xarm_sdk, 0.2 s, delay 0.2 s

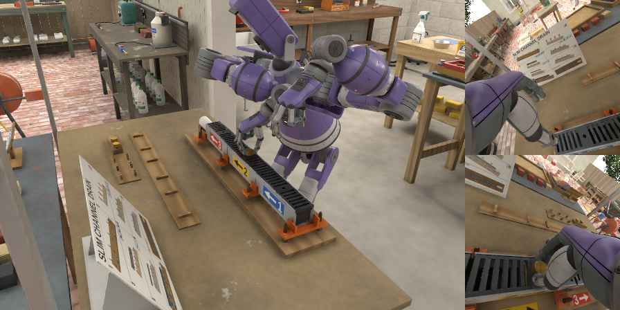R 379 96 135, 1 1 -100, 63 -77 0, 20, tips 16 28 124, 24 63 125, 6 62 125, -10 43 56. L 478 322 318, 0 0 -100, -99 17 0, 71, tips 15 -4 125, 24 -90 125, 6 -90 126, -10 -40 66. Base. Camera 1237 850 728, -63 -62 -47, -70 72 0
right.set_servo_cartesian([379.5, 96.0, 135.2, -179.9, -0.4, 39.2])
right.set_gripper_position(173)
right.move_thumb(15.7, 28.4, 124.4)
right.move_index(24.1, 63.4, 125.2)
right.move_middle(6.5, 62.5, 124.6)
right.move_ring(-10.0, 42.7, 56.0)
left.set_servo_cartesian([478.2, 321.9, 317.9, 179.9, 0.0, -99.8])
left.set_gripper_position(632)
left.move_thumb(15.3, -3.6, 124.7)
left.move_index(24.2, -90.0, 125.4)
left.move_middle(6.4, -90.0, 125.5)
left.move_ring(-9.8, -40.2, 66.0)
base.move(0.0, 0.0, 0.0)

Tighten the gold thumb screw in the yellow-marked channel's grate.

right.set_servo_cartesian([381.0, 96.1, 135.2, -180.1, -0.2, 55.8])
right.set_gripper_position(213)
right.move_thumb(15.1, 25.5, 124.6)
right.move_index(24.2, 65.8, 125.3)
right.move_middle(6.6, 64.2, 124.7)
right.move_ring(-10.0, 42.8, 55.9)
left.set_servo_cartesian([478.7, 321.9, 317.6, 179.9, 0.0, -99.8])
left.set_gripper_position(634)
left.move_thumb(15.4, -3.0, 124.7)
left.move_index(24.2, -90.2, 125.3)
left.move_middle(6.4, -90.1, 125.5)
left.move_ring(-9.9, -40.2, 66.1)
base.move(-0.2, -0.1, 0.0)
